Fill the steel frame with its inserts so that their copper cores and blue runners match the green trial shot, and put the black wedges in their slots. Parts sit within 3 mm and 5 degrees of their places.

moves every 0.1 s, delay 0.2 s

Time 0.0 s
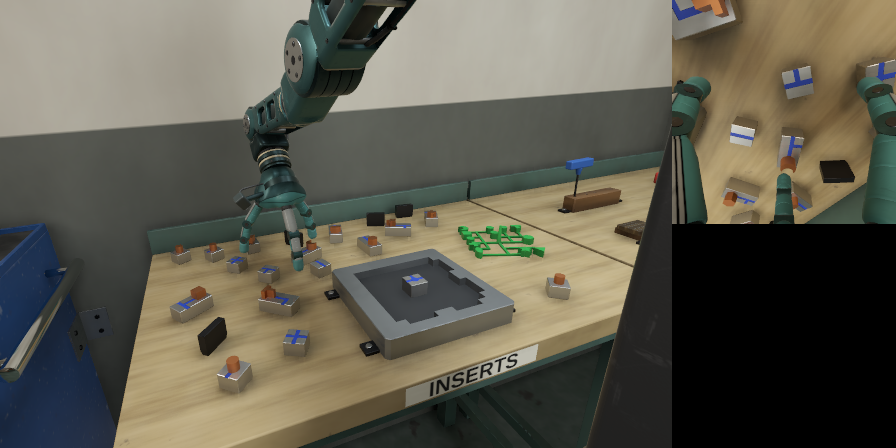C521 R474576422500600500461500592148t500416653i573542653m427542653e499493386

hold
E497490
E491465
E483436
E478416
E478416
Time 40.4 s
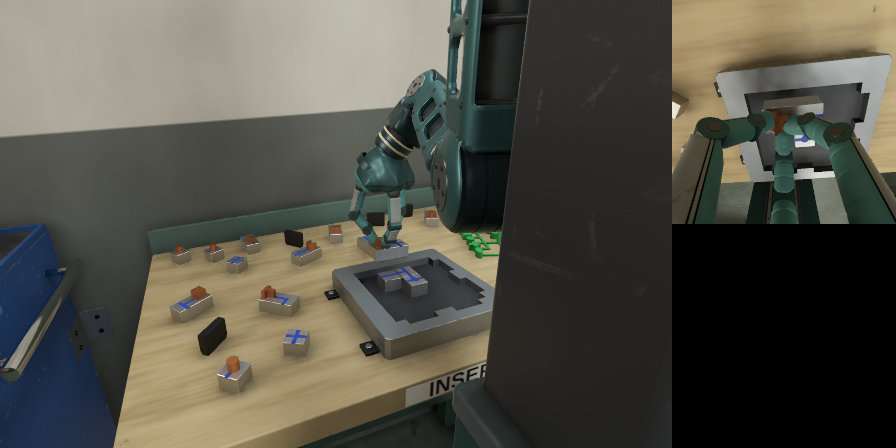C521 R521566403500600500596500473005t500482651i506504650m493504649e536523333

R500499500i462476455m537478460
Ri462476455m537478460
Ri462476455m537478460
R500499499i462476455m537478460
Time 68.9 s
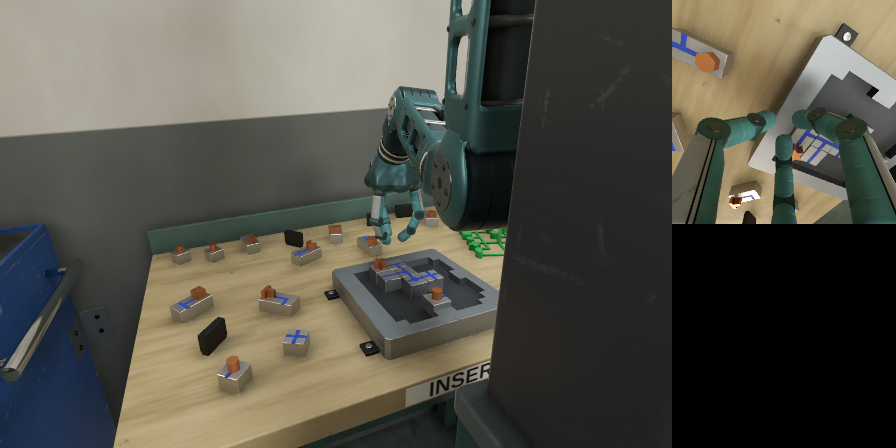C521 R524570424501600500532500405020t500482652i516509652m484509652e534523343

B556500500
B548500500
B540500500
B531500500
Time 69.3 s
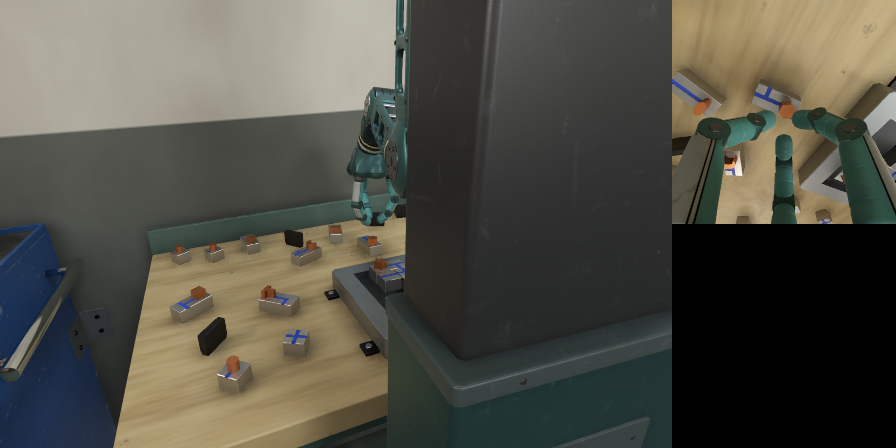C521 R518570449501600500532499405020t500482652i516509652m484509652e528523366

B520500500
B509500500
hold
hold
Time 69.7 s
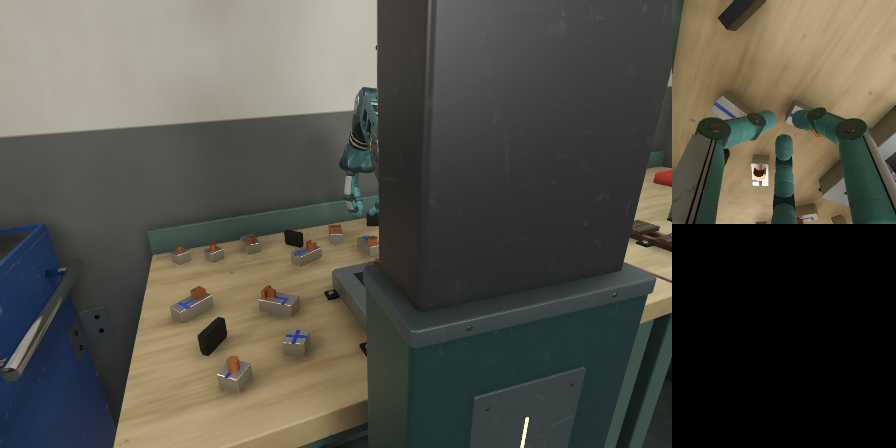C521 R515570458501600500532499405020t500482652i516509652m484509652e525523376

hold
hold
hold
hold
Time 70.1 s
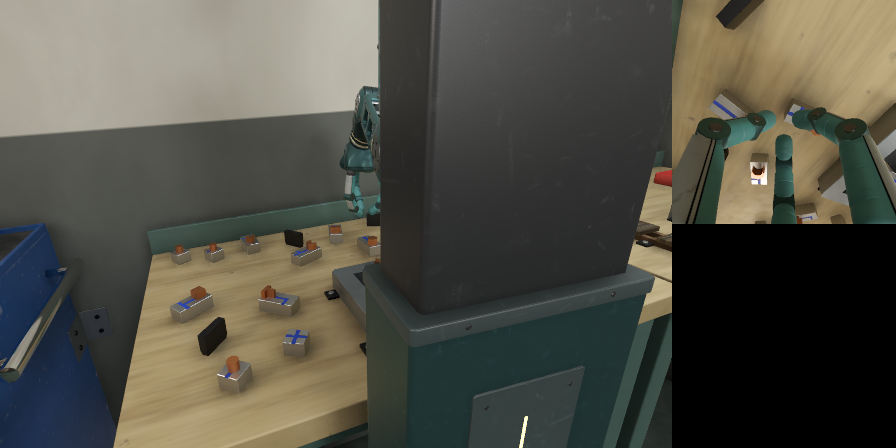C521 R516570457501600500532500405020t500482652i516509652m484509652e525523375

hold
hold
R494499498500494500500t500501500i499500500m501500500
R486500498500485500500t500503499i497498499m503498499
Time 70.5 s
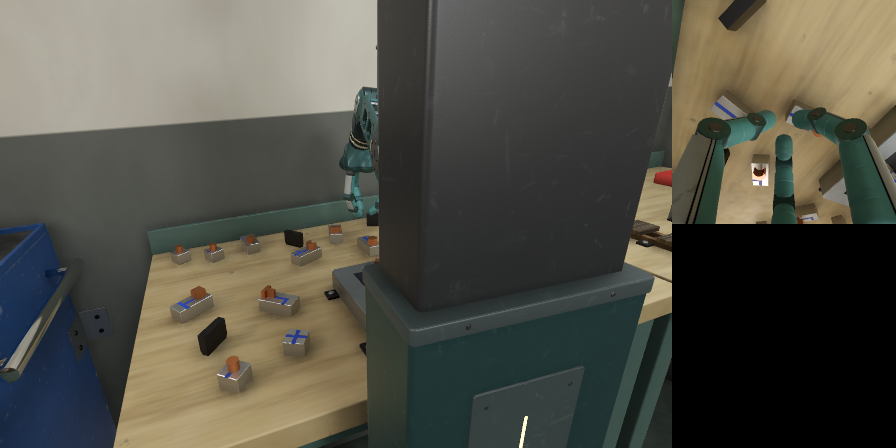C521 R516570457501600500532500405020t500482652i516509652m484509652e525523376

R474500498500473500500t500511495i486492493m514492493
R464500497499463500500t500501499i498499499m501499499
R458500496499458500500t500508496i489494494m511494494
R456500495499455501500t500495503i506503504m494504504
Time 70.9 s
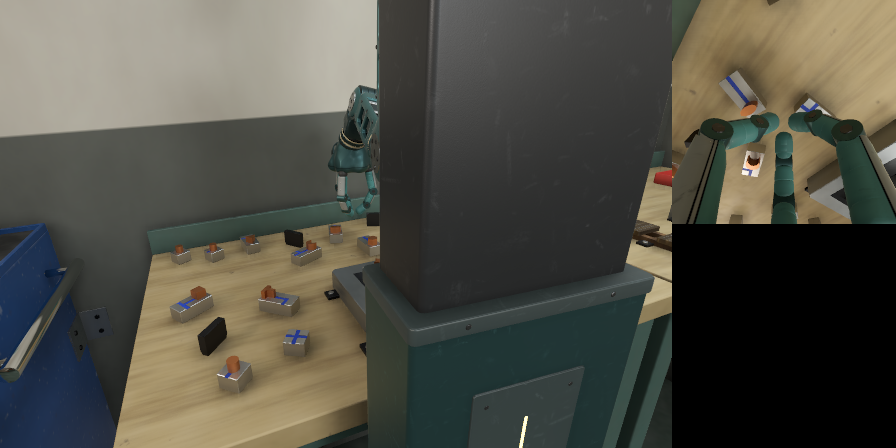C521 R505570456502600500565499424003t500489649i508505649m492505648e525523379

R455500494499454501500t500502500i496498499m504498499
R454500494499454501500t500508496i489493493m511494493
R453500495499455501500t500497502i505503502m495503502
R453500495499455501500m493504504
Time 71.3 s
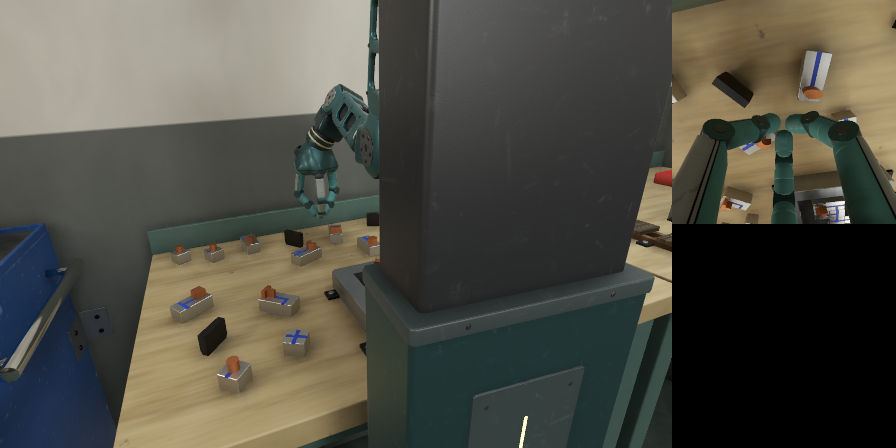C521 R486570455502600500598499482000t500490649i507504649m493504648e521522389

R452500495499454501500
R452500495499454501500
R453499495499456501500
R456499495500460501500
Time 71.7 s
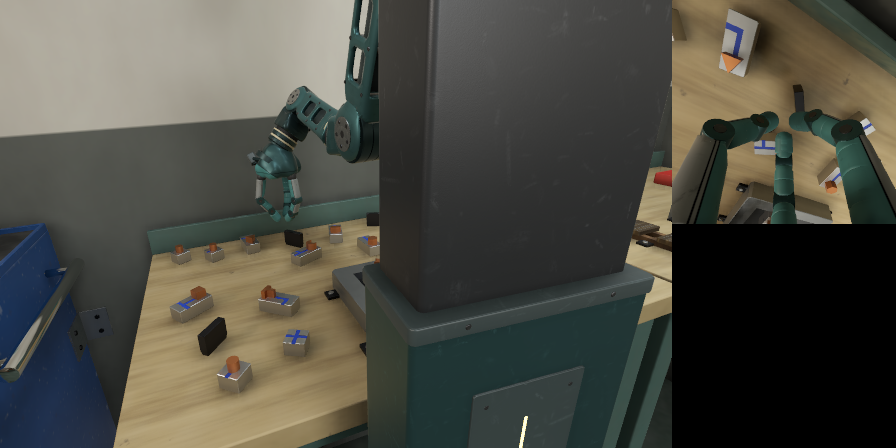C521 R465570453501600500587499549015t500484652i514508652m487508652e510517404

R466501496500470501500
R479502497500481501500
R490500498500491500500
R498499500500497500500
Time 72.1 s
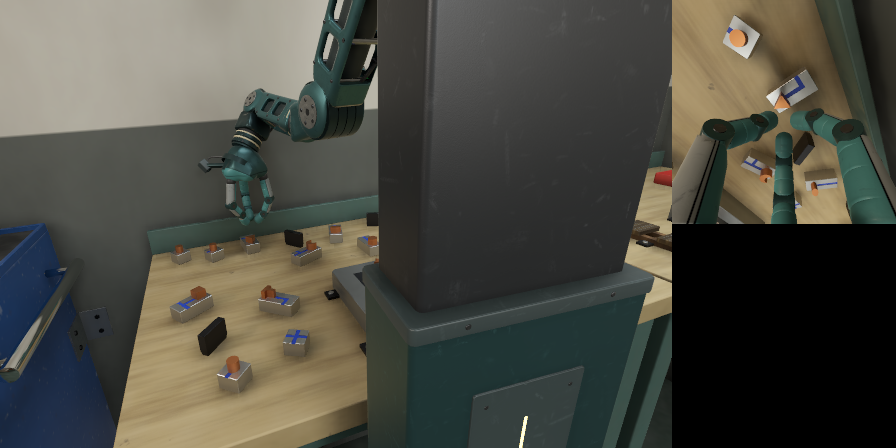C521 R449570452500600500556500583015t500484653i514508652m487508652e498510413

hold
hold
hold
hold
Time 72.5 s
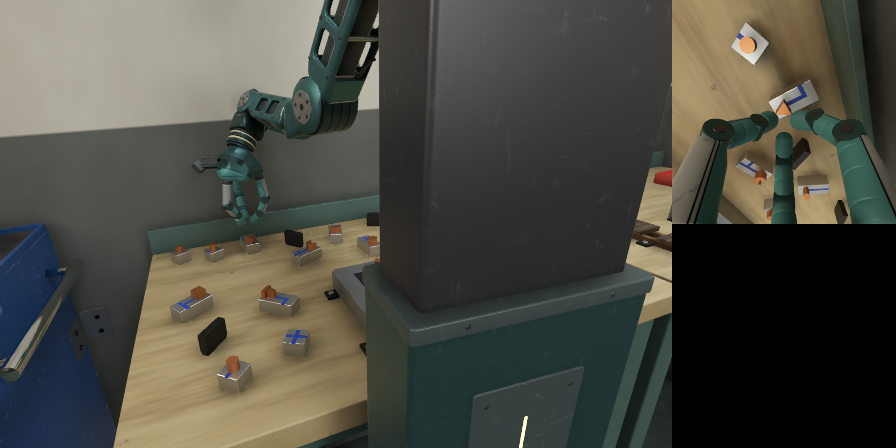C521 R449570452500600500554500584015t500484653i514508652m487508652e497509414

R500501500
hold
hold
hold
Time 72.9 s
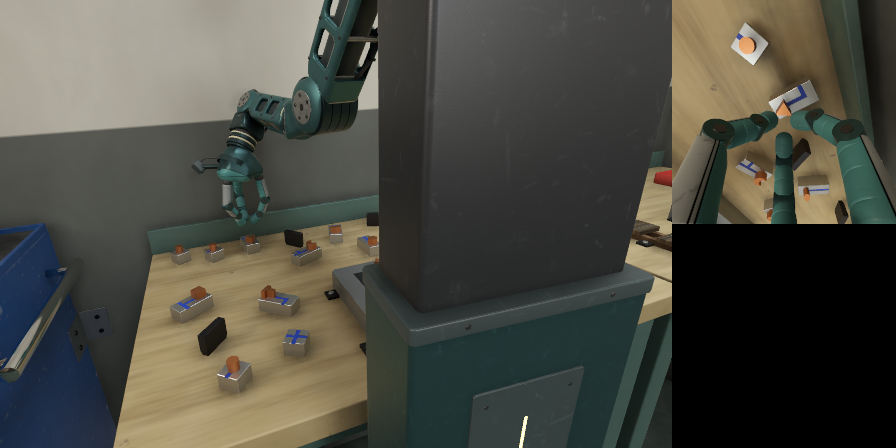C521 R449570452500600500554500584015t500484653i514508652m487508652e498509414

R501508500
R502515500500501500500
R502518500
R502517500
R501514500
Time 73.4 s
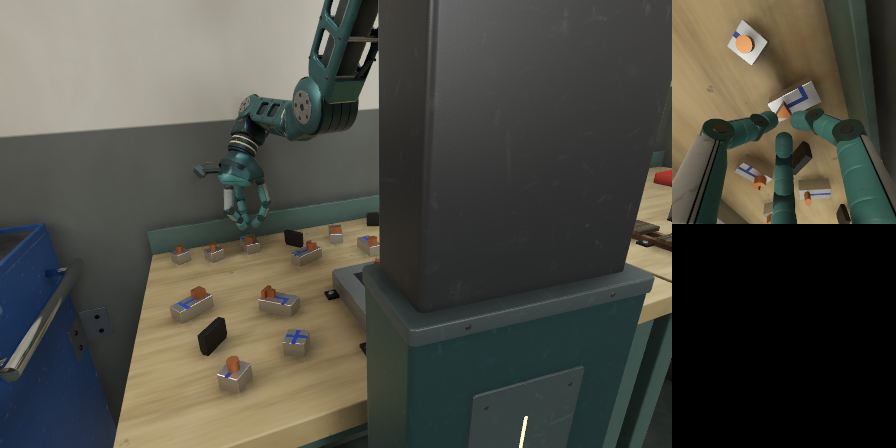C521 R449575452500600500554500584015t500484653i514508652m487508652e498509414

R500511500
R500508500
R500505500
hold
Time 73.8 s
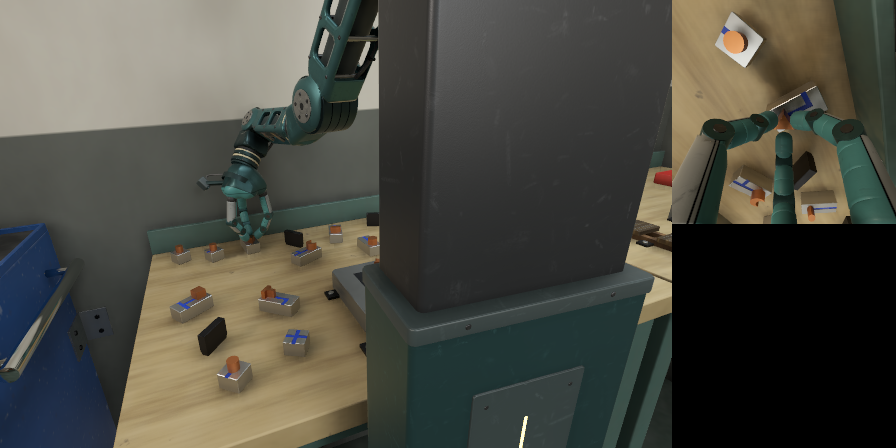C521 R450581452500600500554500584015t500484653i514508652m487508652e497509415

hold
R500500500t500503500i498499500m502499500
Rt500505500i496498500m504498500
Rt500505500
Rt500500499i496498500m504497500
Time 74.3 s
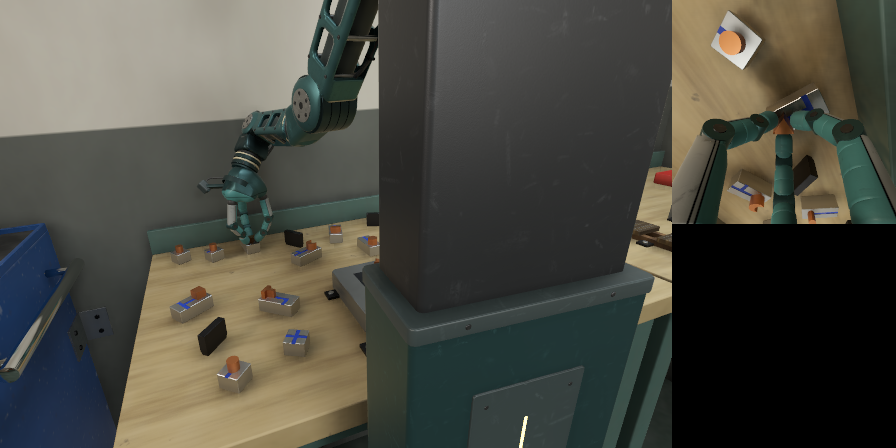C521 R450582452500600500554500584014t500485653i514508652m487507652e497509415

Rt500509496i491495495m509495495
Rt500524485i473484479m528484478
R500500500499500500500t500537472i460477458m540477457
Rt500539468i458475451m543475450
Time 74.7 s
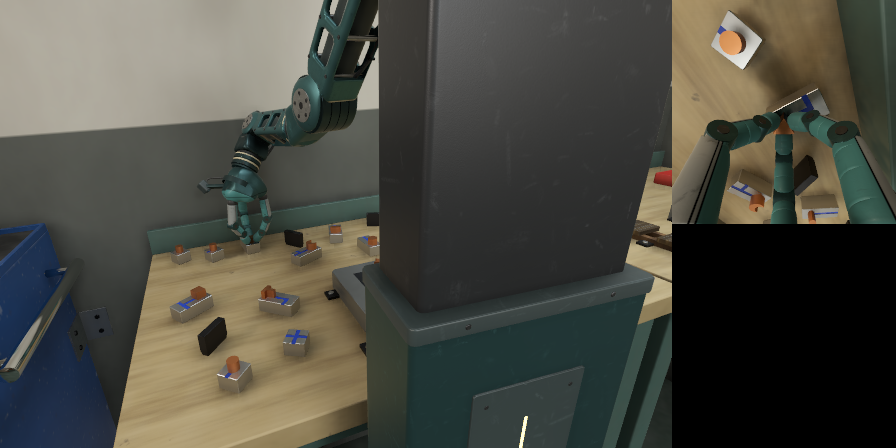C521 R450582452500600500554500584007t500488652i511506652m490506652e497509415

R500497500i458476452m542476451
R500486500
R500474500
R500468500
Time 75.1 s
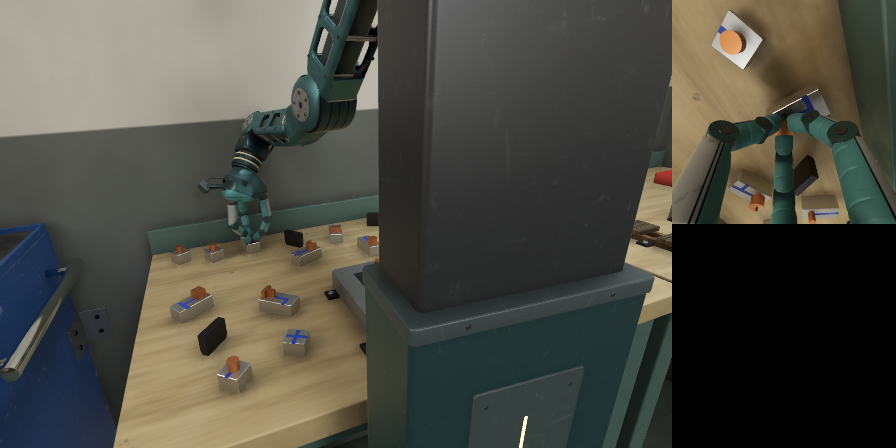C521 R450580452500600499554500584005t500489651i510506651m491505651e497509415

R500467499
R500468500
R500471500
R500482500
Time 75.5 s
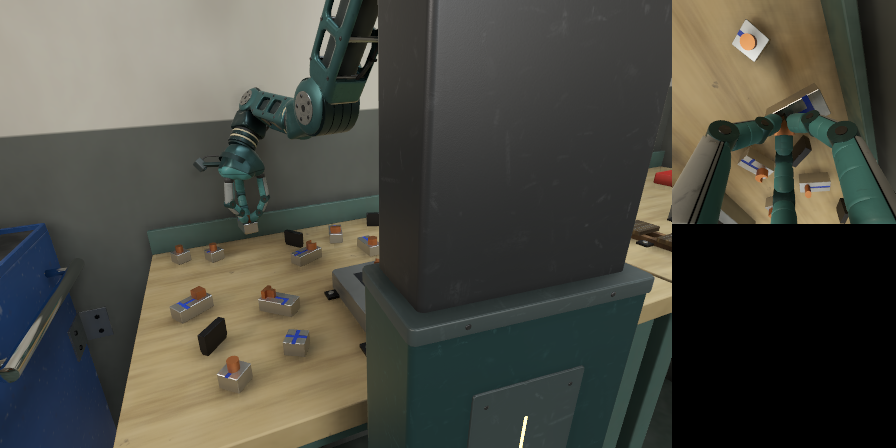C521 R450566452500600500554500584005t500489651i510506651m491505651e498510414

hold
hold
hold
B496500500
B485500500
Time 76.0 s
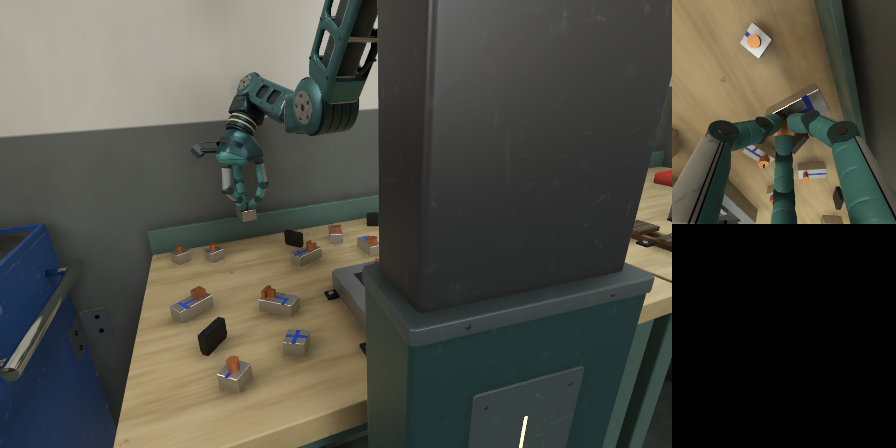C521 R450562452500600499554500584005t500489651i510506651m491505651e498510414

R501498499 B471500500
B457500500
B448500500
B444500501
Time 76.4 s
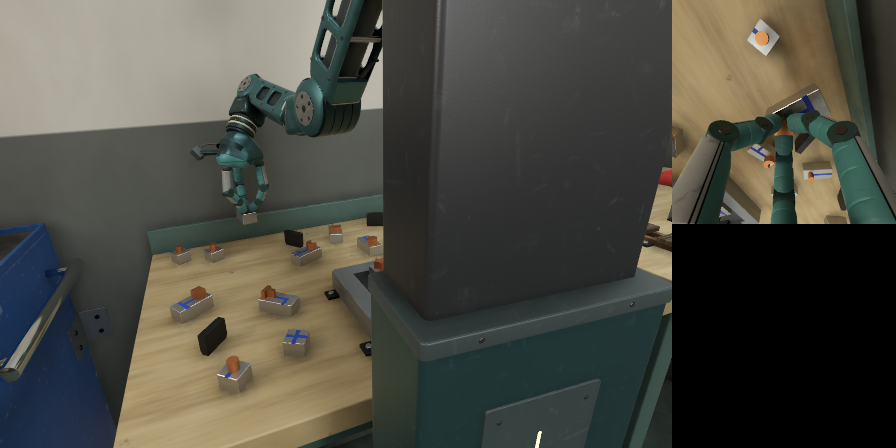C521 R452563445500600499554501584005t500489651i510506651m491505651e501509403

B445500501
B451500501
B462500500
B476500500
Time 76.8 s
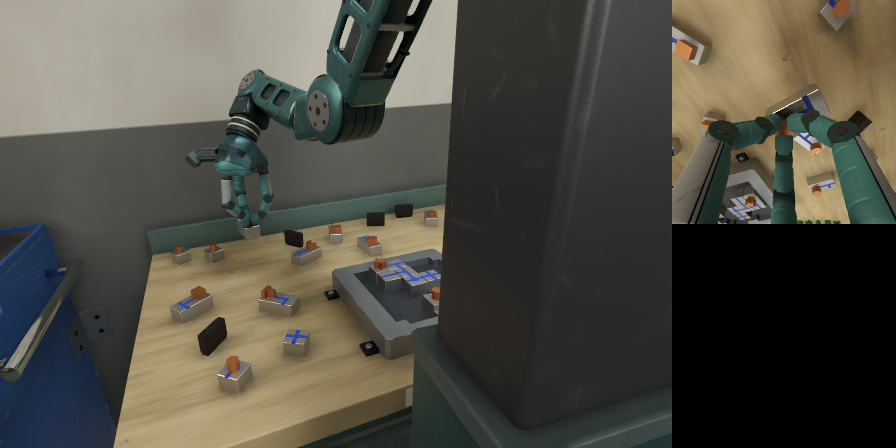C521 R458561420500600500554500584005t500489651i510506651m491505651e507510380

B491500500
hold
hold
hold
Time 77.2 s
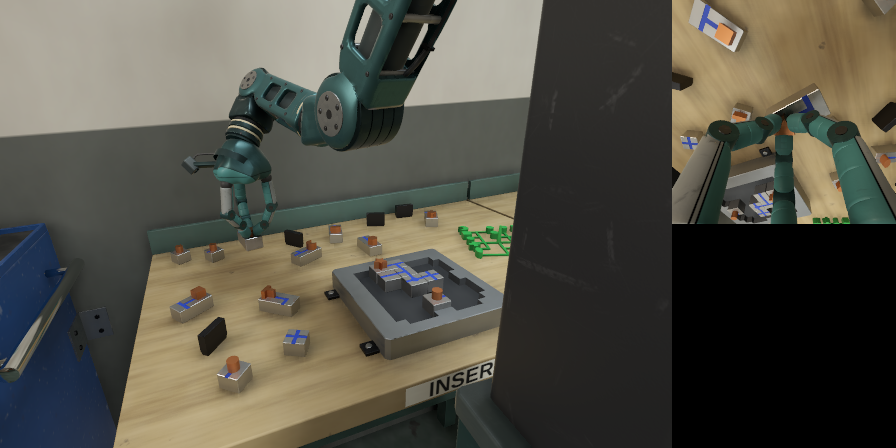C521 R461561411500600500554500584005t500489651i510506651m491505651e509510374

hold
hold
R496494504500497500500t500537470
R490493514500492500500
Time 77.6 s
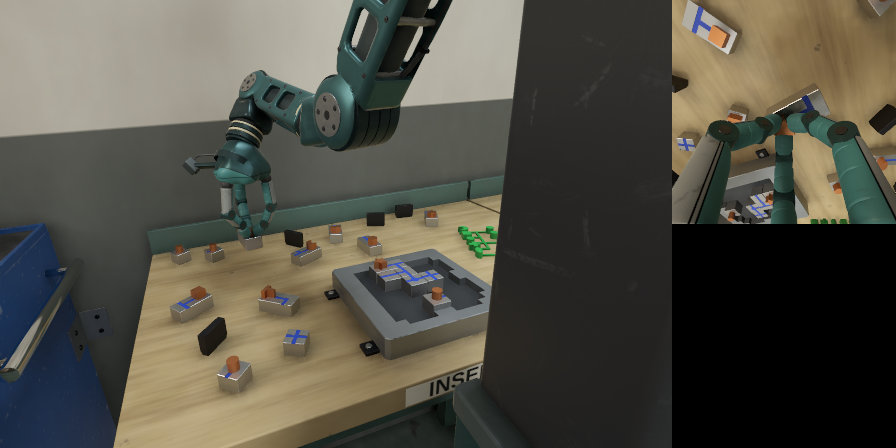C521 R460562413500600499554501584005t500489651i510506651m491505651e508509374

R483494525501487500500
R481498530501483500500
R485497529501478501500
R491496525502474502500
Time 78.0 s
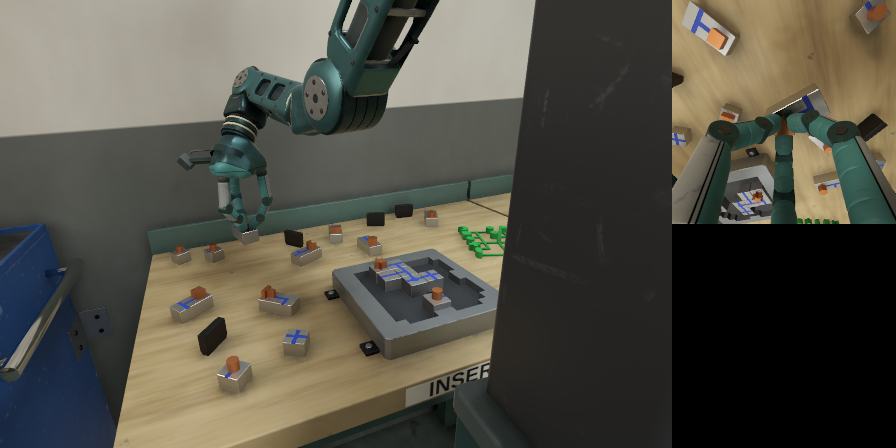C521 R455560420501600500542500591005t500489651i510506651m491505651e500499385

R496494524508469505500
R498493527514465508500
R501493529516461507500
R504493529516459504500
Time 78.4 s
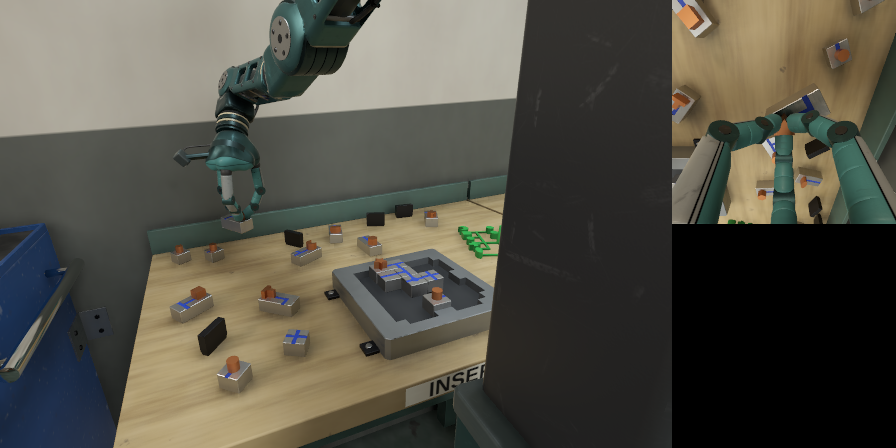C521 R452559432495600507501493600005t500489651i510506651m491505651e494486394

R509495524514459499500
R514498519512459494500
R521500511506459489500
R528502503499460485500
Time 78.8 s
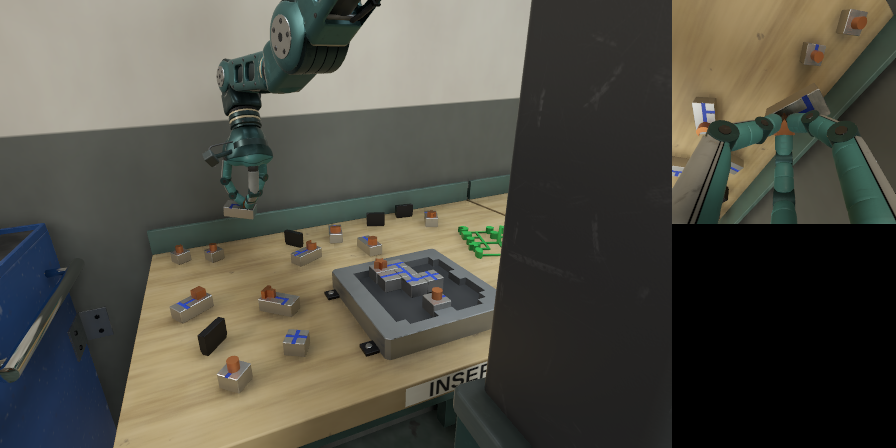C521 R455557444483596521445473579005t500489651i510506651m491505651e494487393

R532504497493461484500
R533505495490461485500
R532504494491464489500
R529502492495469494500
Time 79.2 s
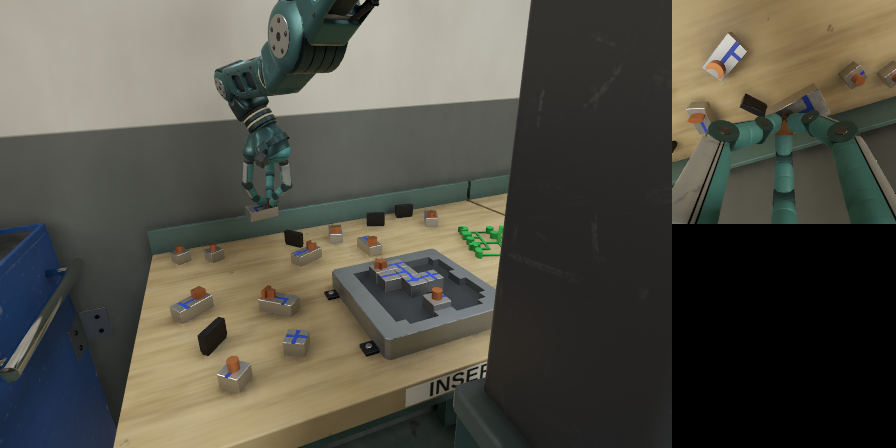C521 R467559445493599509406490533005t500489651i510506651m491505651e494486394

R528500487498474497500
R529499480499476499500
R530499474500477500500
R534499466500477500500
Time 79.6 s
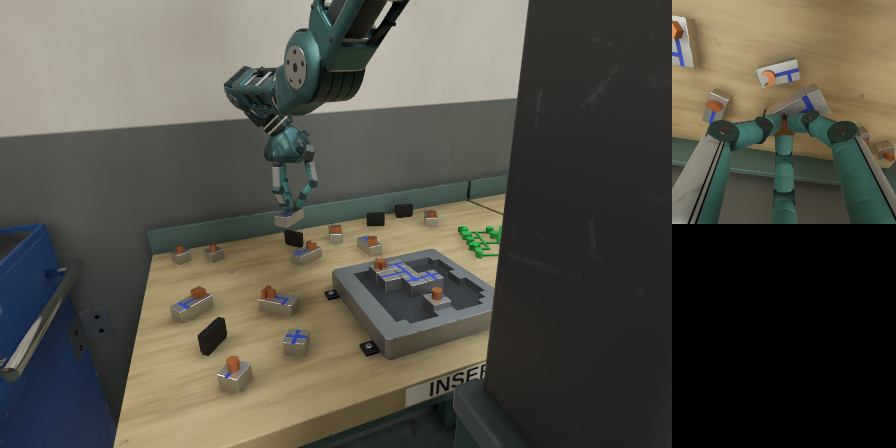C521 R480560440500600500401500488005t500489651i510506651m491505651e503503382

R538498459500477500500
R540498453500477500500
R540498449500476500500
R538501449500475500500
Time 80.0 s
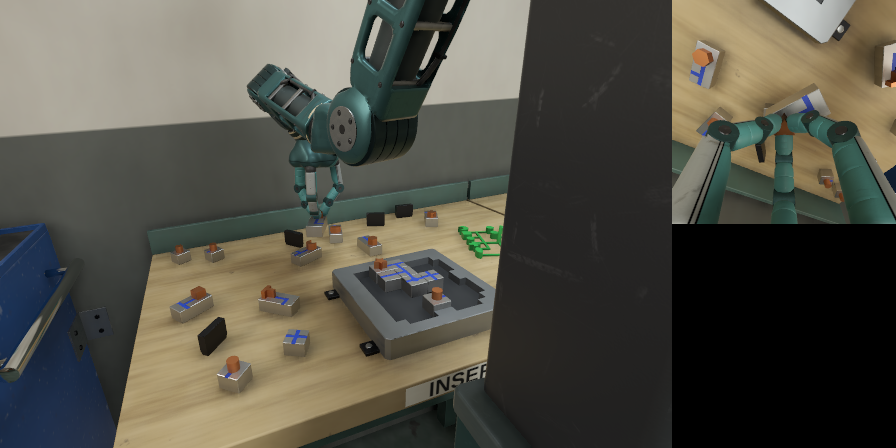C521 R495560424500600500411500455005t500489651i510506651m491505651e519518360

R534505453500477500500
R523510467500484500500
R512513483500491500500
R504510494
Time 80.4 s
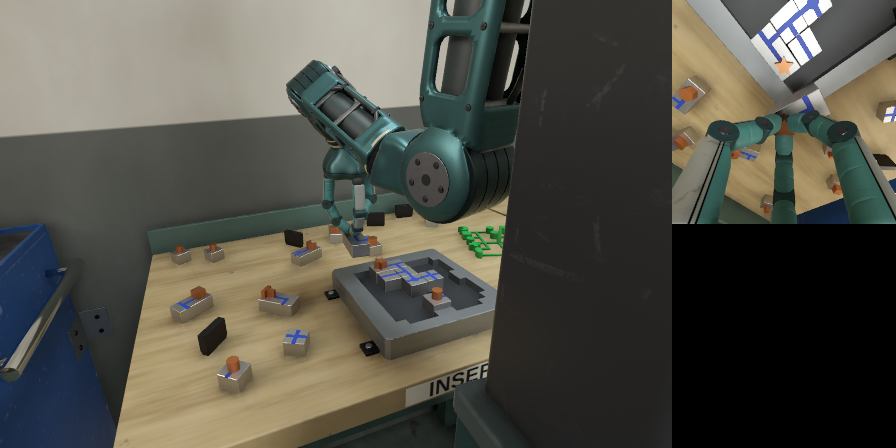C521 R510562402500600500431500427005t500489651i510506651m491505651e536523336

hold
hold
hold
hold
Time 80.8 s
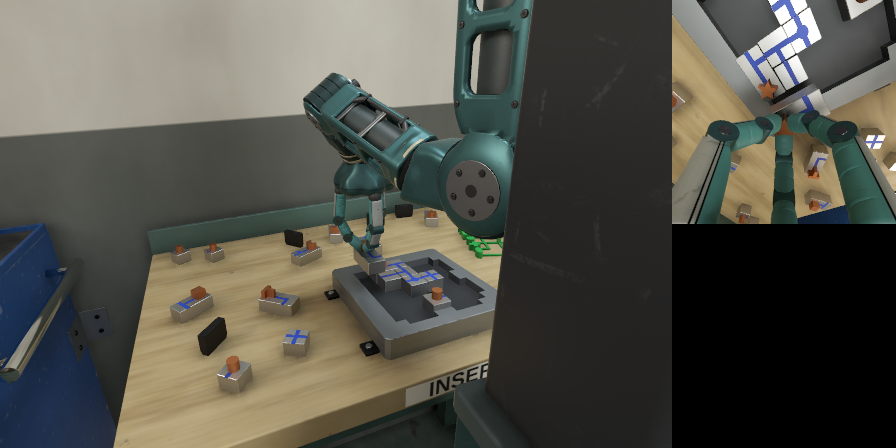C521 R512566399499600501435500424005t500489651i510506651m491505651e538523333

hold
hold
hold
R500498500
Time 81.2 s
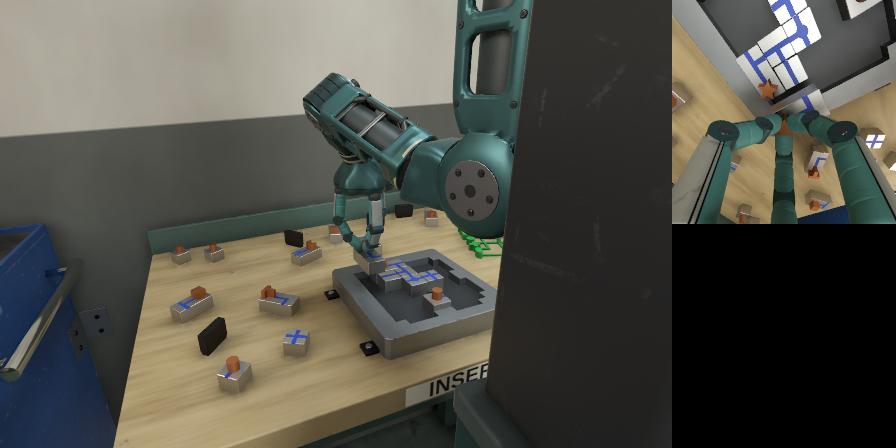C521 R512565399499600501435500424005t500489651i510506651m491505651e538523333

hold
hold
hold
R498504501499499498500
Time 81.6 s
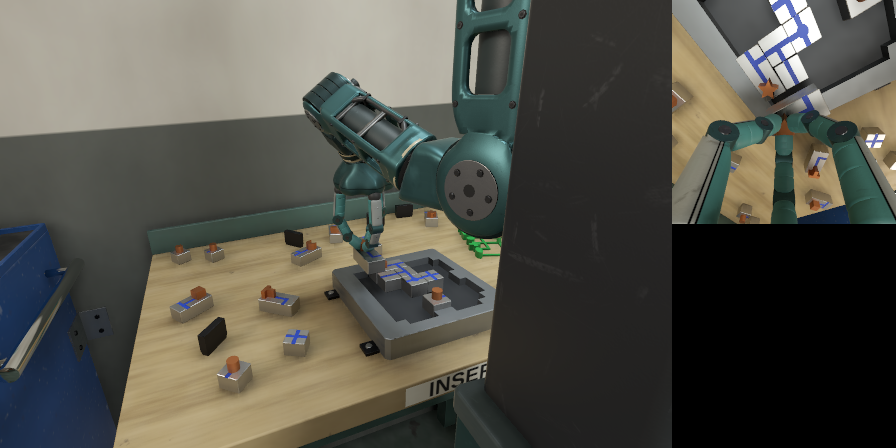C521 R512565399499600501435500424005t500489651i510506651m491505651e538523333

R496510502498499497500
R497510502
R499507501
R500506500499500500500
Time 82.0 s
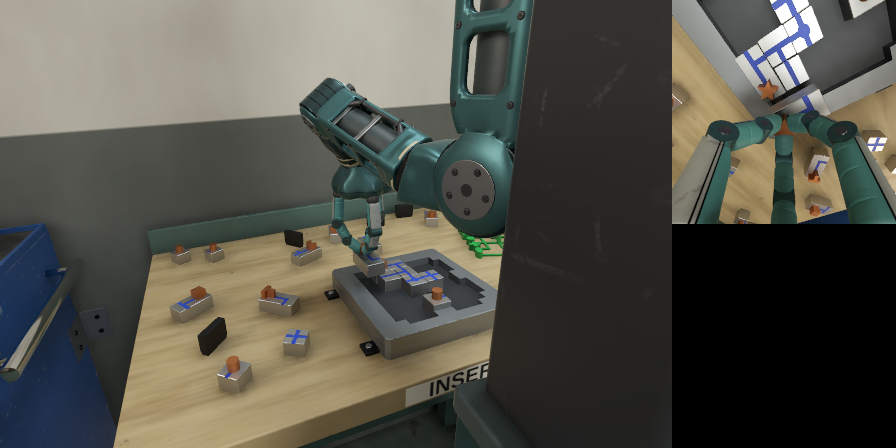C521 R511568400502600499436500423005t500489651i510506651m491505651e537523335

R501505499
R502504500
R503503500
R502503500
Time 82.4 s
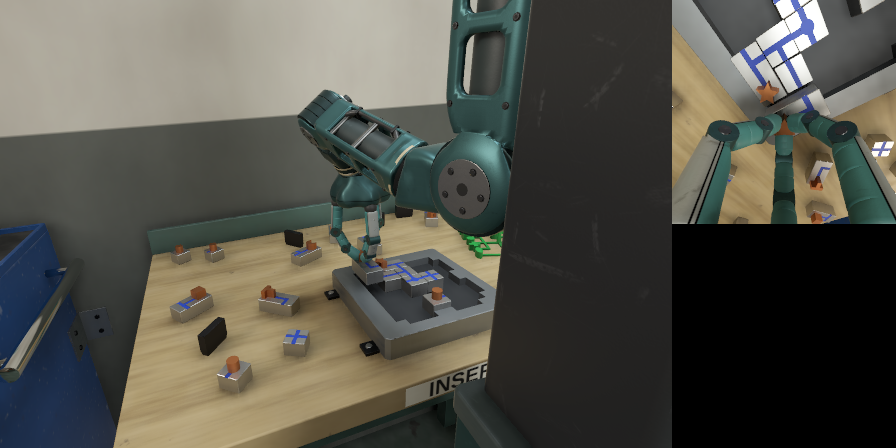C521 R511571400502600498436500423005t500489651i510506651m491505651e537523335

R501502500
R500502500
R500503500
R500504500
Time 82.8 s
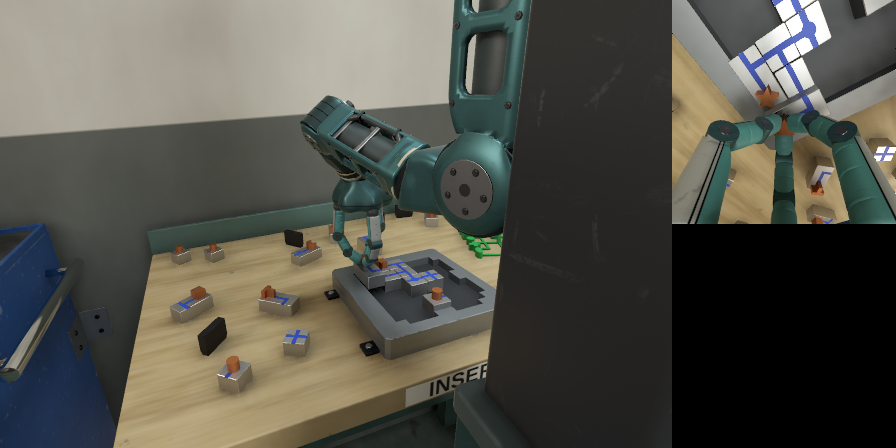C521 R512573400502600498436500423005t500489651i510506651m491505651e538523334

R500505500
R500505500t500536471i458475451
R500504500
hold
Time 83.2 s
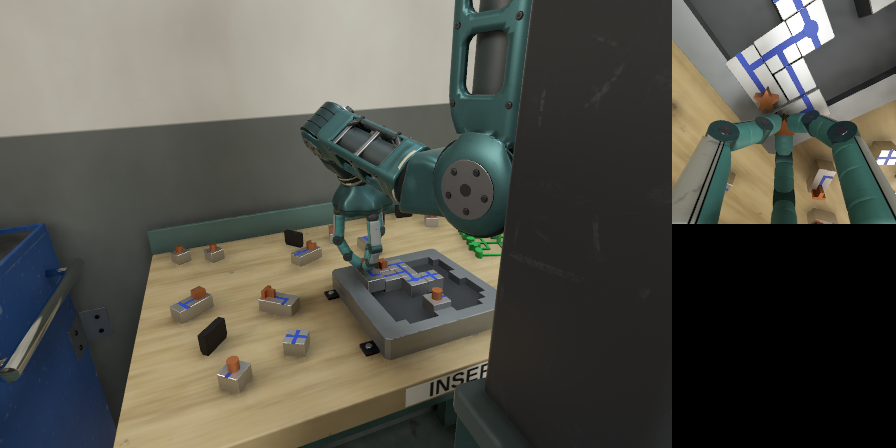C521 R512576400502600498436500423005t500489651i510506651m491505651e538523334

R500500500
hold
hold
R500500500t500520488i474485480m526485480
Rt500501500i499500500m501500500
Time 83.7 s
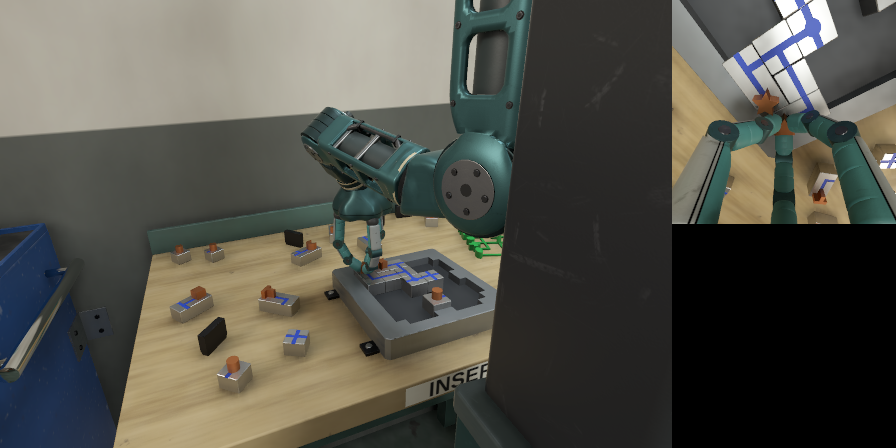C521 R512576400502600498436500423005t500489651i510506651m491505651e538523334

Rt500499500i501500500m499500500
Rt500499500m499501500
Rt500499499i501500499m499500499
Rt500499499
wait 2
R500495500
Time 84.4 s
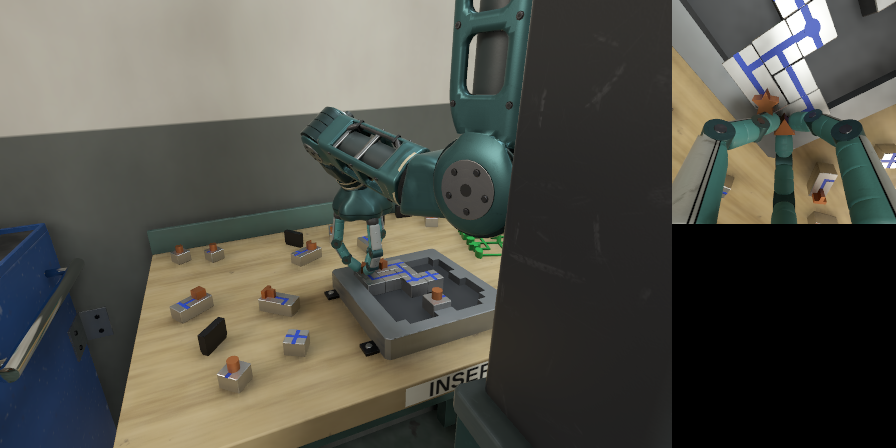C521 R512576400502600498436500423012t500486651i513507651m489507651e538523334

R500485500
R498482504500498500500
R494487509500494500500m499501500
R486494521500486500500t500493501i505503501m493504501
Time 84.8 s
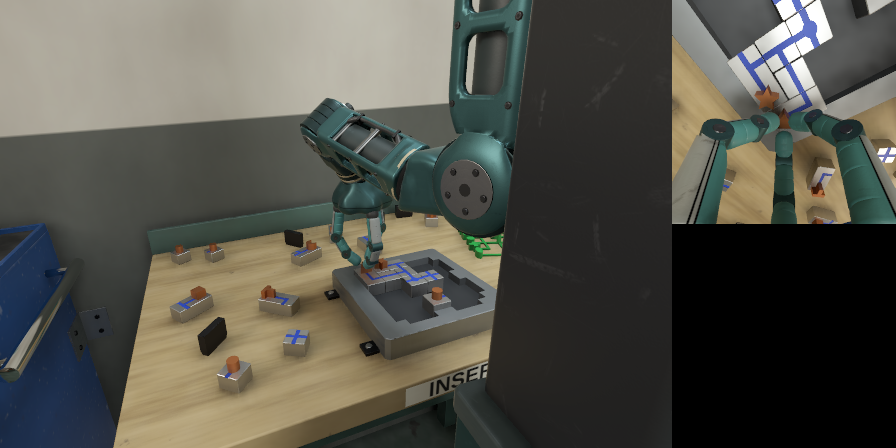C521 R511572401502600498437500423012t500486651i513507651m488507651e537523335

R475498535500476501500i506503501
R467500546500468501500
R463501551500465501500
R462501551500465502500t500499500
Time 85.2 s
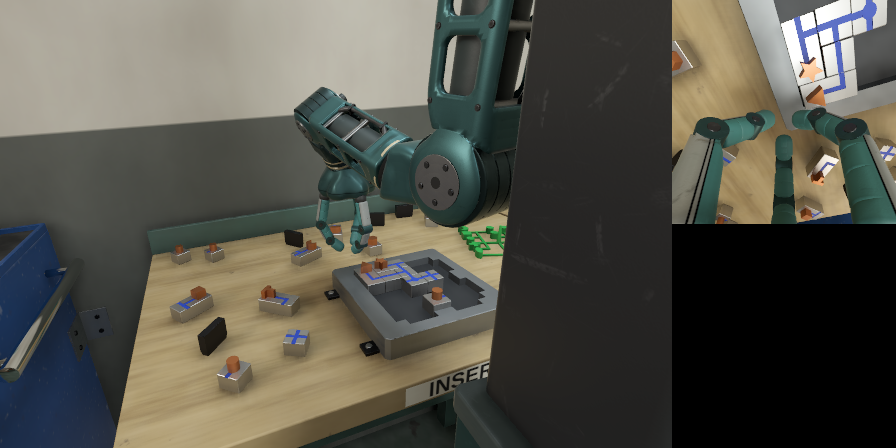C521 R502570415502600498465499406024t500479652i517510652m482510652e531523345

R463500548501467502500
R470500539502473501500
R479501526501481501500
R489501514501490501500
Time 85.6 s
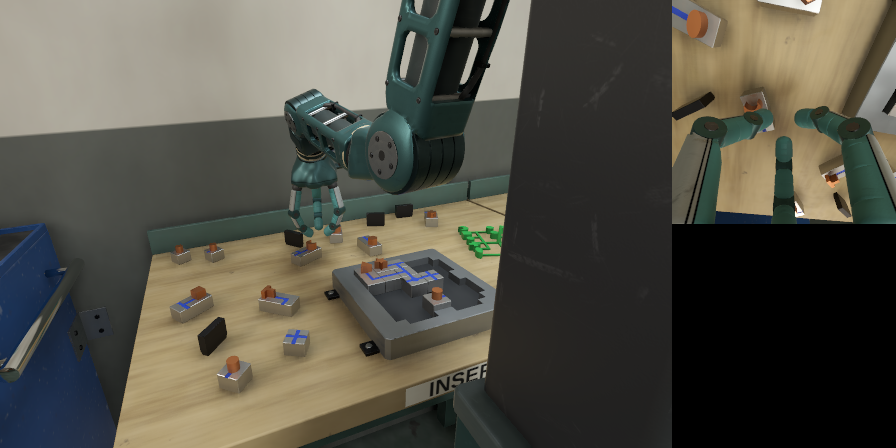C521 R488570436502600499512499401026t500478652i518511652m482511652e522518361

R496500505501496501500
R499500500
hold
hold
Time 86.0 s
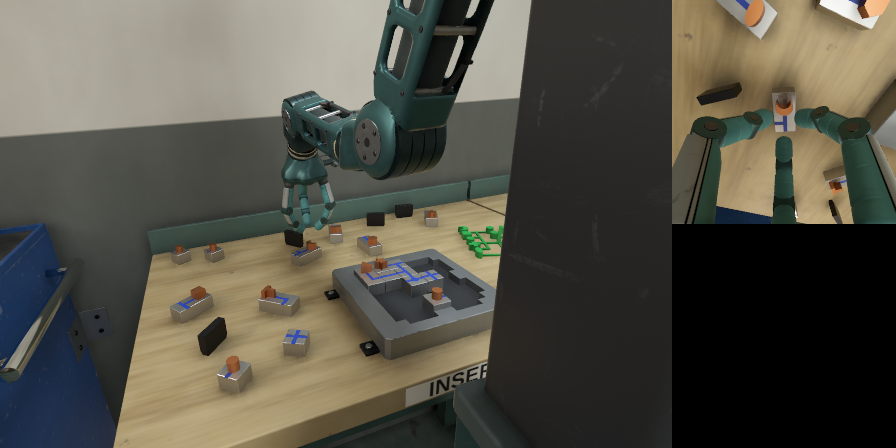C521 R485571439501600500522500402026t500478652i518511652m482511652e520517365

hold
hold
R500501500
hold
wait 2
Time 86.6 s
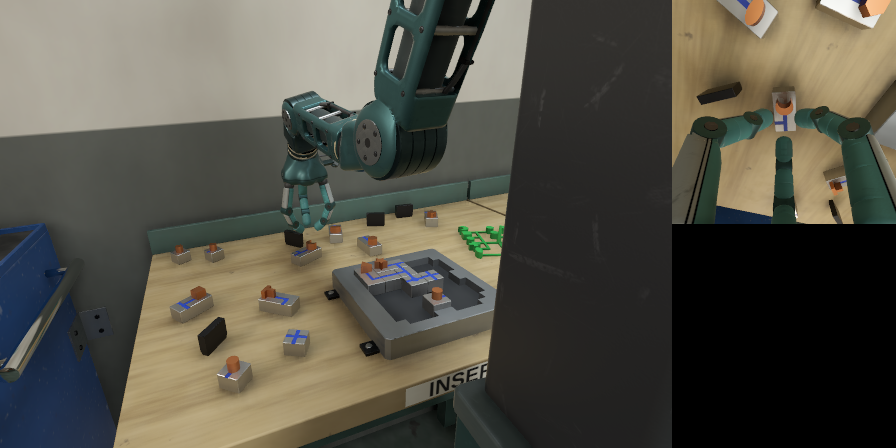C521 R485571439501600500522500402026t500478652i518511652m482511652e520517364

R500507500
R500514500
R501516500500501501500
R501515500
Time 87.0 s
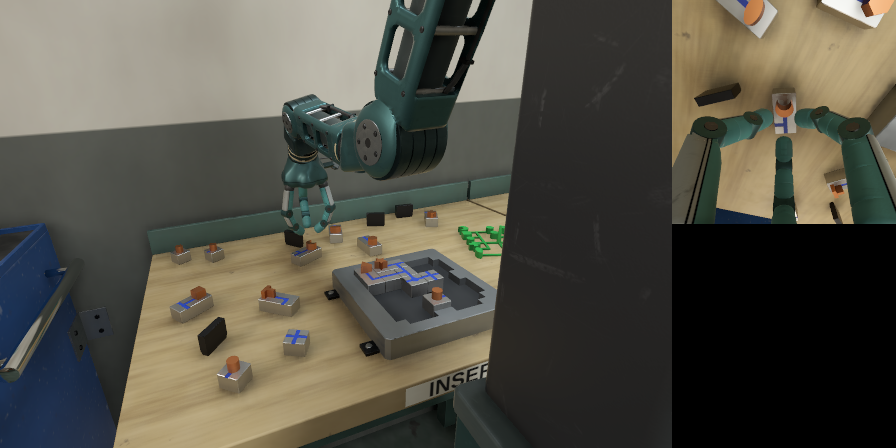C521 R485574439501600500522500402026t500478652i518511652m482511652e520517364

R501514500
R500511500
R500507500500500500500
R500505500
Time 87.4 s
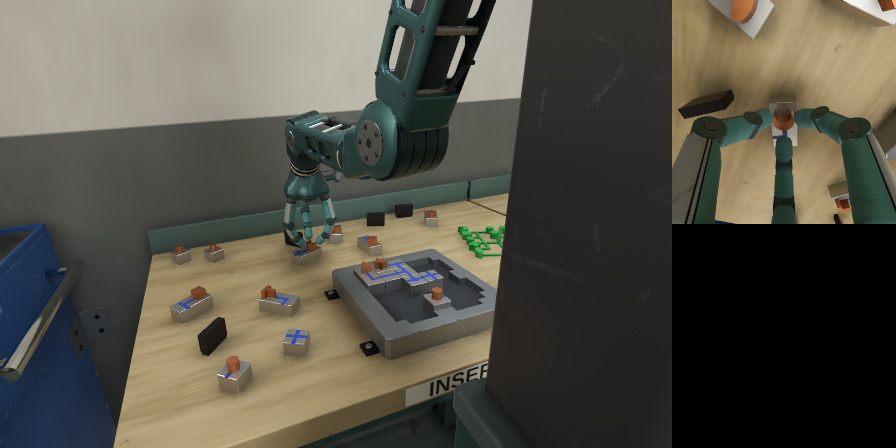C521 R485580439500600500521500402026t500478652i518511652m482511652e521517364

hold
hold
hold
Rt500505500i496498500m504498500
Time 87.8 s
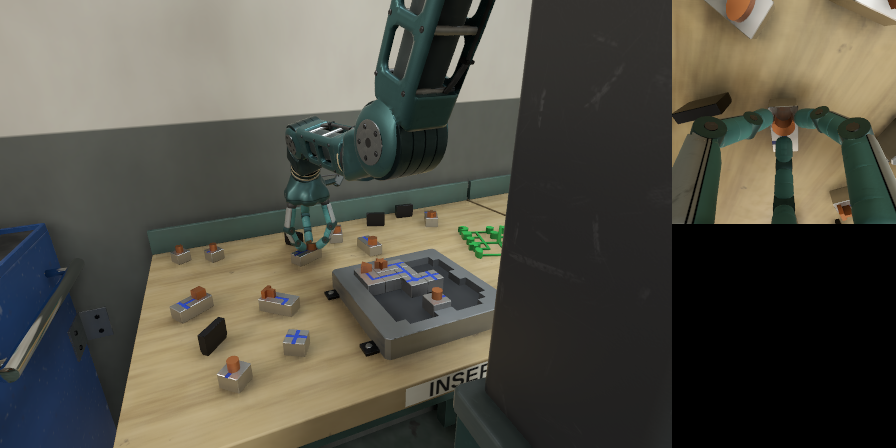C521 R485581439500600500521500402026t500478652i518511652m482511652e520517365

hold
Ri496498500m504498500
Rt500499500i501500500m504498500
Rm504498500
Rt500502499i498499499m501500499
